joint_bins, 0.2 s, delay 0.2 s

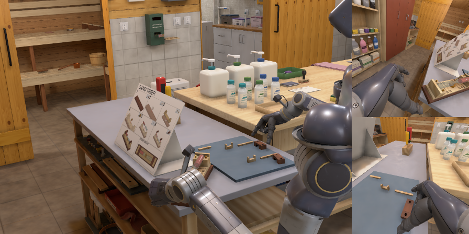R joints 87 61 -65 58 83 -55 3, 493 -609 857, 32 42 -85, 79 -61 0, 70, tips 15 -12 123, 15 101 125, 6 44 75, -10 40 66, -22 39 60. L joints 26 21 -40 101 30 -60 48, 549 34 895, 16 -75 -64, -98 -20 0, 64, tips 15 7 124, 15 -100 125, 6 -43 74, -10 -40 66, -22 -39 59. Torso joints 527. Base. Camera -52 979 1494, 49 -82 -31, -86 -50 -5

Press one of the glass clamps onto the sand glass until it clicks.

128 126 128 128 127 129 126 129 128 133 128 128 128 128 128 128 128 128 128 128 128 128 128 128 128 128 128 128 128 128 172 128 128 128 128 128 128 128 128 128 128 128 128 128 128 128 128 128 128 128
